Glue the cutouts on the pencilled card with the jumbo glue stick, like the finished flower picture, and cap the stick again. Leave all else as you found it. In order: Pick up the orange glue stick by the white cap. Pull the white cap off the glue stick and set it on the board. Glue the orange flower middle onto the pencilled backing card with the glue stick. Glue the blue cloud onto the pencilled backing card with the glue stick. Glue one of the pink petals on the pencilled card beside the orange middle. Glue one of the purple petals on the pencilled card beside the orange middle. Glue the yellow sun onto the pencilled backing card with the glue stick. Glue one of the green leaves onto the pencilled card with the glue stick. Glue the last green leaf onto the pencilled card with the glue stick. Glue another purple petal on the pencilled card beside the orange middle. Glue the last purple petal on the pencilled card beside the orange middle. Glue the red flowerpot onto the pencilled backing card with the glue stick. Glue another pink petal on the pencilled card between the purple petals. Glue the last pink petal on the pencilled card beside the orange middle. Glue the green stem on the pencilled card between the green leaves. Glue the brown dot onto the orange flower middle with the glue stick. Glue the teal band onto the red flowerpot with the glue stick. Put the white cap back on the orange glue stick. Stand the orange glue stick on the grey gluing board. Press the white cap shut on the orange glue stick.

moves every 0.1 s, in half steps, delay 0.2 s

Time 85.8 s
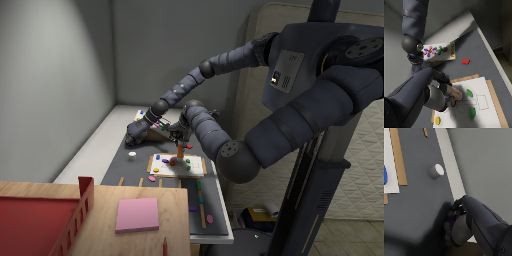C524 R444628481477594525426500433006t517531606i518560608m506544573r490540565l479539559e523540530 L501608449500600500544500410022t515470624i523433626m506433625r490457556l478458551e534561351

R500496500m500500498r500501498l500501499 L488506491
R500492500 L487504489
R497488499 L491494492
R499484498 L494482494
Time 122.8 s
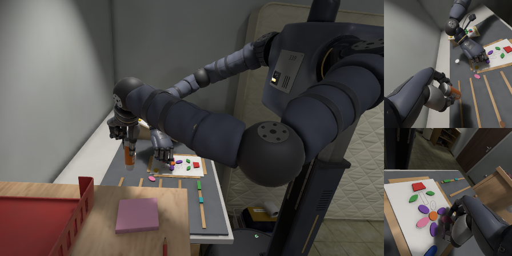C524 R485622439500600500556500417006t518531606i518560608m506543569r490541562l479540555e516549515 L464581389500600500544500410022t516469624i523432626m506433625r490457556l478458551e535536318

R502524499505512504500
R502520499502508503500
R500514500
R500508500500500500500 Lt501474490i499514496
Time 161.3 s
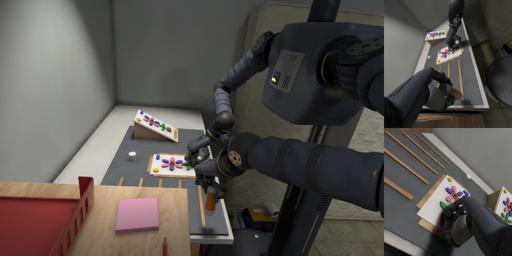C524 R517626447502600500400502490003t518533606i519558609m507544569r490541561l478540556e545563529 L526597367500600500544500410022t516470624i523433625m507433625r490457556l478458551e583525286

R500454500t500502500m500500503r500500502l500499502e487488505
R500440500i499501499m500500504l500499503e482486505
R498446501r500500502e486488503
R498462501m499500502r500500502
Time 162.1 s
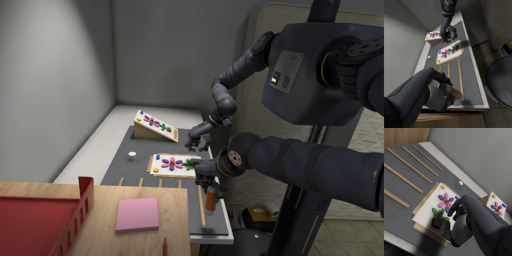C524 R517611447502600500400502490004t518534606i518561607m506544574r490541565l478539559e542560531 L526597367500600500544500410022t516470624i523433625m507433625r490457556l478458551e583525286

Ri500500501
Rt500496505i499505507m500500505
Rt500484515i497518516m499502521
Rt501468518i502533516m499523542
Rt498463512i503537508m499555544
Rt498470503i505525501m501554529
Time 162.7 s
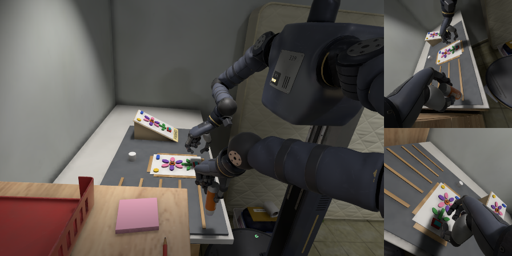C524 R517612447502600500400502490031t518518620i516580624m505546597r490540566l479539559e542560531 L526597367500600500544500410022t516470624i523433625m507433625r490457556l478458551e583525286

Rt497484498i505511498m501540508
Rm501518500
hold
Ri501504499
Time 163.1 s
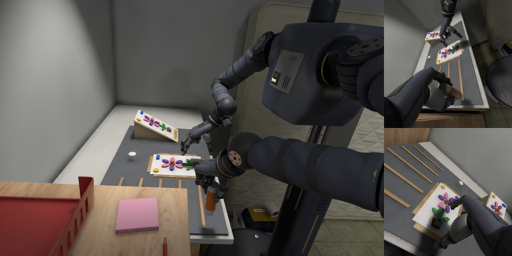C524 R517612447502600500400502490096t516489623i522603625m506601625r490540566l479539559e542560531 L526597367500600500544500410022t516470624i523433625m507433625r490457556l478458551e583525286

hold
R494498501500502500500t500513501i501494500m500491500 L497492499501498497500
R482498501500504500500t500517501i500489500m500488500 L493480499505492493500
R461498499500508500500t500515501i500488500m500488500 L487464501509486488500
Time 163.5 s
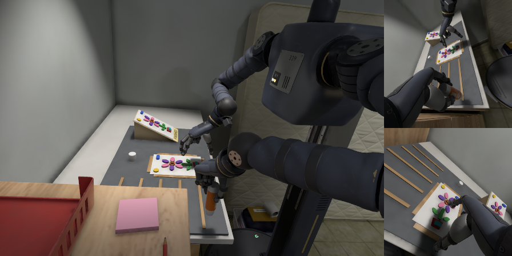C524 R517612447502600500400502490096t515488623i523604625m506606625r490540566l479539559e542560531 L526597367500600500544500410022t516470624i523433625m507433625r490457556l478458551e583525286

R436498500501512502500t500513500i500490499m501488500 L482450501513480481500
R416498501501516502500t500507500i500488500m501488500 L479442500514476476500
R402496502500518500500t500507500i500489500m500488500e466492480 L477438499514474476500
R396494503500518500500t500505500i500494500m500495500e461490476 L478438501515476478500
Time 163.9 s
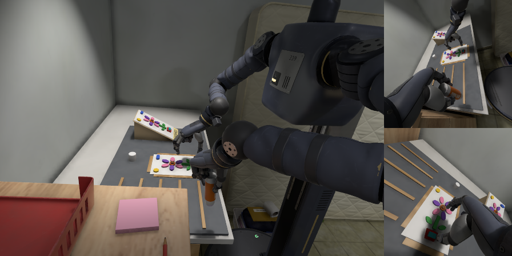C524 R506611447501600500400501498067t515508624i524588625m506590625r490540566l479539559e539560529 L523588367511599508555501417022t516470624i523433625m507433625r490457556l478458551e583524286

R395494504499520503500i500497500m500495500e464494472 L479440500515476478500
R395496502499520503500t500503500i500498500m500498500r500500499l500500499e465498467 L481440499515474478500
R395496502501518502500t500501500i500499500m500498500r499500500l500500501e463498463 L481440499515474478500
R397494501501518502500t500503500i500498500m500498500r500500499l500500499e463496459 L479442500514476476500
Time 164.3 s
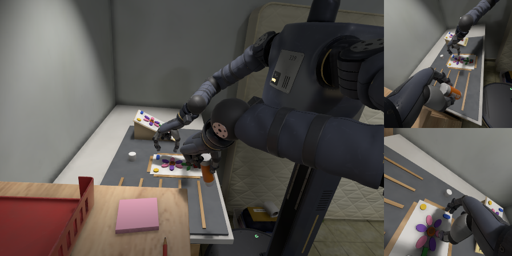C524 R480610447501600500401501515051t515514624i523579625m506580625r490540566l479539559e529558521 L519572368526593525572498431022t516470624i523433625m507433625r490457556l478458551e582520286

R397494501499520503500t499500500i500501500m500499500r500500501l500500501e464496456 L479442500514476476500
R405500503499518503500i500501500e467496457 L477446499515476478500
R419508502501516502500t500499500 L477454499515476478500
R445514501500510500500 L477464499515476478500
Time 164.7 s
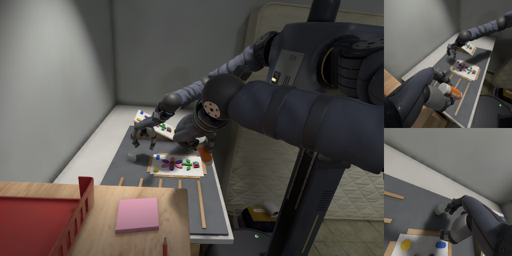C524 R457610448500600500404500528049t515515624i523579625m506579625r490540566l479539560e521558512 L514560368536584541583491445022t516470624i523433625m507433625r490457556l478458551e580518286

R477522499498504501500 L477476499515476478500
R497520502 L484486500511480482500t503474490
R501510502501500502500 L494494501
R501502502
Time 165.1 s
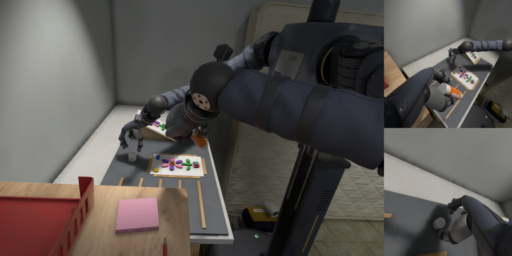C524 R450614448500600499406500533050t515515624i523579625m506579625r490540566l479539560e519558507 L510553369540573556589482459022t516470624i523433625m507433625r490457556l478458551e578517286

hold
hold
hold
R501510502t500501500m500499500 L491498500506490490500t504468486i497517495m499516494
R501520502t500510499i500495500m500495499r500500498l500500499 L482496501514478480500t504467485m499516493
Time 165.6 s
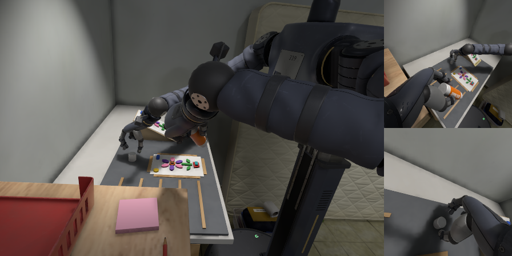C524 R450614448500600500406500533050t515515624i523579625m506579625r490540566l479539560e519559507 L510553369540572556590482459022t516470624i523433625m507433625r490457556l478458551e578517286

R500526500t500503500i500497500m500497500r500500499 L478498501517474477500t504466485i498518494e492496502
R500526500t500509499i500495500m500496499 L475500500514474476500i498518494m500517493e492500502
R500524500t501520496i499490499m500490498r500501498l501500498 L475500500515476478500t503467485e490502503
R500518500t500502500i500497500m500497500r500500501l501500500 L478500501515476478500e494500501
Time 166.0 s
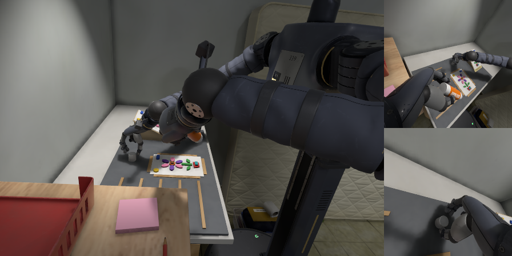C524 R450618448500600500406500533041t515520624i523576625m506576625r490540565l478539559e520560506 L506552370540561569592472471022t516469624i523432626m506433625r490457556l478458551e577517286

R502510499t500500501i500496500m500497501l500500501 L477498499515474478500e497506502
R500506500t500500501i500498500m500500501r500500501l500500501 L478496501515474478500e497504502
Rt501516496i499491498m500493498r500501498l500500499 L480498502515476478500
Rt503530489i499485496m499486495r500500497l501500497 L482496501514476476500
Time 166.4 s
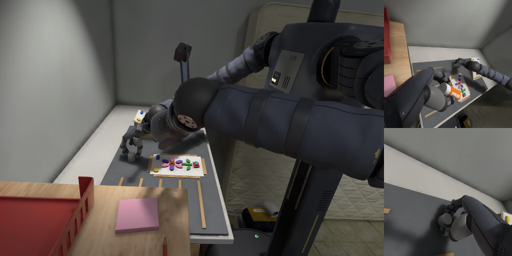C524 R450622448500600500406500533029t515526624i523570625m506570625r490540566l479539559e521561505 L500551370534543584589457486022t516469624i523432626m506433625r490457556l478458551e576518287

Rt502523492i499487497m499489496r500500497 L485496502514474476500
Rt502520493r500500497l501500497 L485496502513476479500
Rt502519494r500500497 L491496500508486489500
Rt502518494i498489497m500491497r500500497l500500498 L498498501503496496500
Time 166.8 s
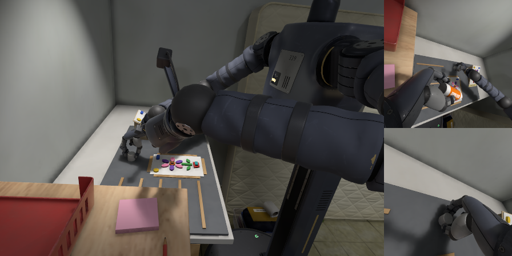C524 R450622448500600500406500533023t515530623i524569625m506568624r490540563l479539557e521561505 L496550371525530592583444496022t516469624i523432626m506433625r490457556l478458551e575518287

Rt502515496i499490498m500492498r500500497l500500498
Rt502513496i499492498m500494498l500500498 L500500500
R501498502t502514496i499491498m500493498r500501497l500501498 L500500500500500500500
R503486501t503520493i498489497m500491497 L497498499503494496500
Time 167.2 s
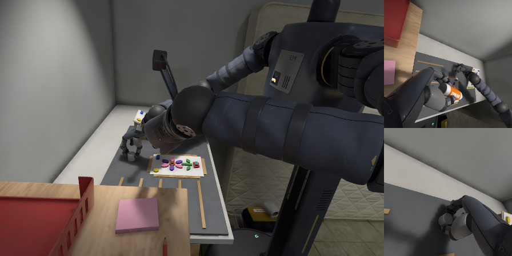C524 R450622448500600500406500533024t515530624i524568625m506568625r491540559l479539554e521561505 L495550371522527594581441498022t516469624i523432626m506433625r490457556l478458551e575518287

R502472499t503521493i498488497l500501499 L494496501506488490500
R503454496496502497500t503522493i499487497m500489497r499501499l500501499 L491492500510484485500
R507442492491504496500e492482514 L489492501513480481500
R512442484482506492500r499501499l500501499e494482517 L488492502513478479500
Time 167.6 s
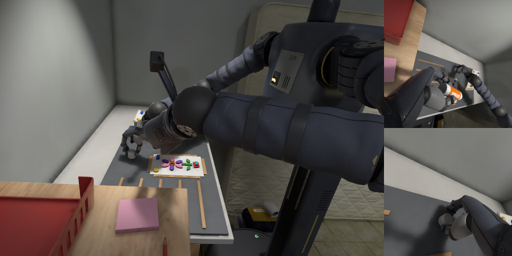C524 R450616448500600499406501533024t515530624i523568625m506568625r490541557l479541552e520560507 L493549371516521596577436501022t516469624i523432626m506433625r490457556l478458551e576518287

R518446479472508486500i498487496m500489496r500501499 L488492502513478479500
R520446475468508484500 L486492503514478480500
R521446477468508484500 L485492502513478481500t502467485
R521448477468510484500 L488492502512478480500
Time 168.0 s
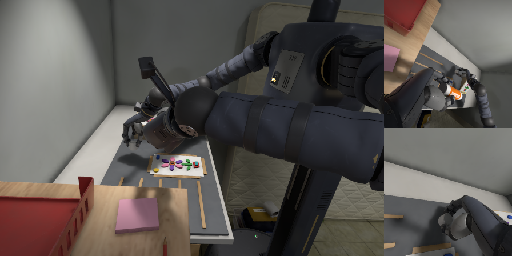C524 R453605443507598483408513537023t515529624i524568625m506567625r490542556l478542551e519557509 L490547372504511599566425506022t516469624i523432626m506433625r490457556l478458551e576518286

R522448474469510485500 L490492503513478479500
R522448474469510485500 L490492503512482484500
R522448474468508484500 L491494500508486489500
R522450474468508484500 L496498500505492493500
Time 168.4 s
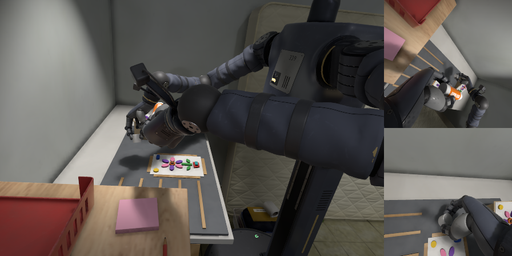C524 R459593437516590459413532538023t515529624i524567625m506567625r490542556l478542551e520557511 L487545372488502599553416508022t516469624i523432626m506433625r490457556l478458551e576517286

R522450474466510485500e506500506
R522450474466510485500
R523450476469510485500
R522450474469508485500
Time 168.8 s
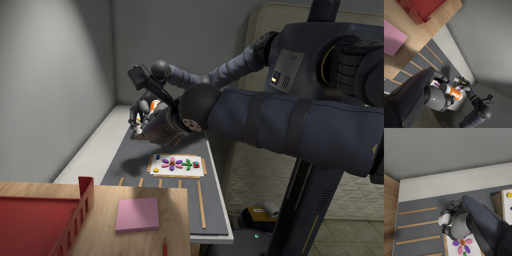C524 R464579429522572434422554532023t515529624i524567625m506567625r490542556l478542551e522558513 L486544372483500599549413508022t516469624i523432626m506433625r490457556l478458551e576516286

R522450474468508484500
R524452473468510484500
R523450471467510486500
R524450473467510486500
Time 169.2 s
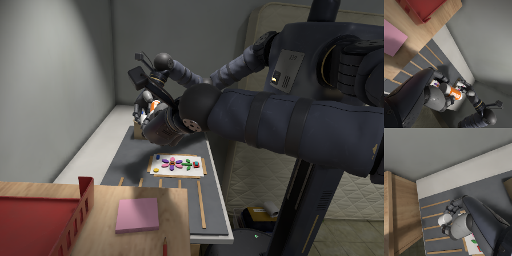C524 R469569424524554419430567524023t515529624i524567625m506567625r490542556l478542551e524559512 L486544372483500599549413508022t516469624i523432626m506433625r490457556l478458551e576516286

R524452473468508484500
R523452471468508484500
R523452471469510485500
R525454470469510485500
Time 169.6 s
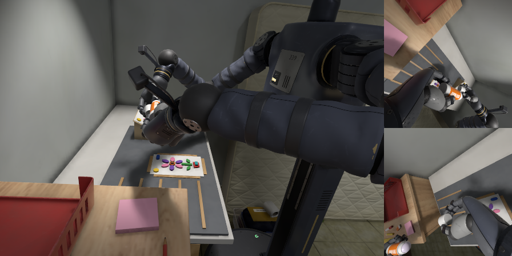C524 R474557417522530407440579511023t515529624i524567625m506567625r490542556l478542551e526563510 L486544372483500599549413508022t516469624i523432626m506433625r490457556l478458551e576516286

R525456470469508485500
R521466463475506489500
R516476459484504493500
R512488461
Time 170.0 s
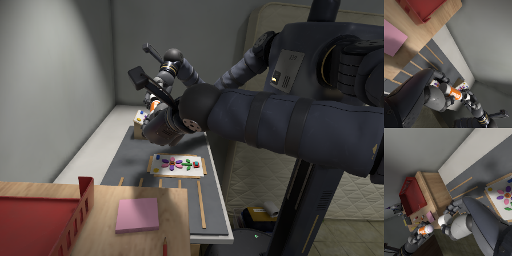C524 R479546408517503402450586494023t515529624i524567625m506567625r490542556l478542551e530569504 L486544372483500599549413508022t516469624i523432626m506433625r490457556l478458551e576516286

R507496468
R502500483
R500500496 L501498502
hold
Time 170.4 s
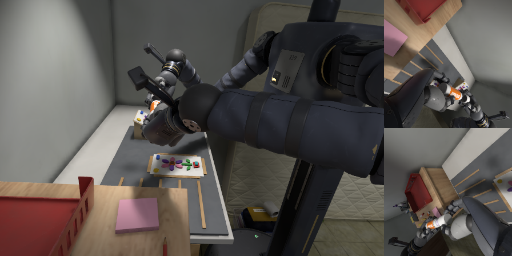C524 R481544402516500401451587492023t515529624i524567625m506567625r490542556l478542551e529570500 L486545372483500599549413508022t516469624i523432626m506433625r490457556l478458551e576516286

hold
Lt501467485
Rt504523492r500501500
hold
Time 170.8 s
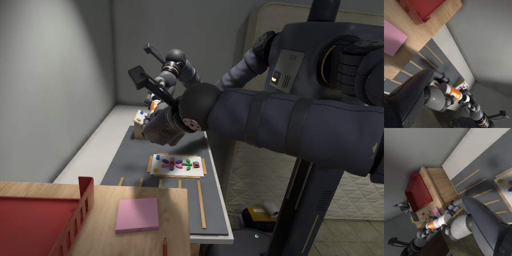C524 R481544402516500401451587492023t515529624i524567625m506567625r490542556l478542551e529570500 L486544372483500599549413508022t516469624i523432626m506433625r490457556l478458551e576516286

hold
R503500494503502501500 L499500507
R507502487505506502500 L497500515
R506502483 L496498518
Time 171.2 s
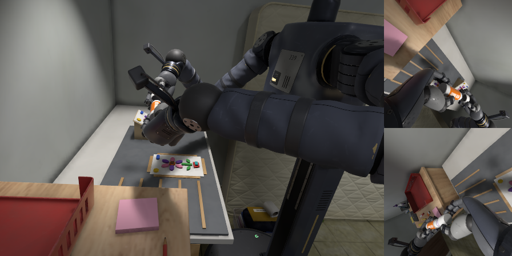C524 R481544401516501401451587493023t516529624i524568625m506567625r490543556l478542551e528570499 L486544373483500599549413508022t514469624i523433626m506432625r490457556l478458551e575516286

R505500484 L498498517
R503500485 L498498517
R503500485 L497498515
hold
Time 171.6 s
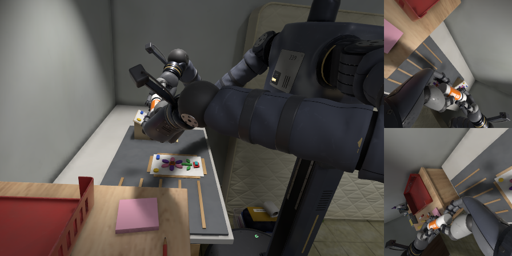C524 R482544398514503401450587496023t516529624i524568625m506567625r490543556l478542551e528570497 L485544376483500599549413508022t514469624i523433626m506432625r490457556l478458551e573517287

L501500502
Rt502526490i498485495m500489495
Rt503528489m500488495
Rt503531487i497483494m499486494 Lt504467485
Ri497483495
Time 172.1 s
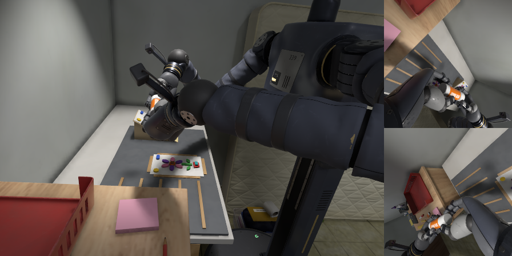C524 R482544396514503401450587495023t516529624i524567625m506567625r490543556l478542551e527571496 L485544378483500599549413508022t514469624i523433625m506432625r490457556l478458551e572517287

Rt502524491i498487496m500490496
R501500497t501508498i500495499m501496499
R502500495t500499500i501500500m501501500
R503498489t500498500i500502500m500502500
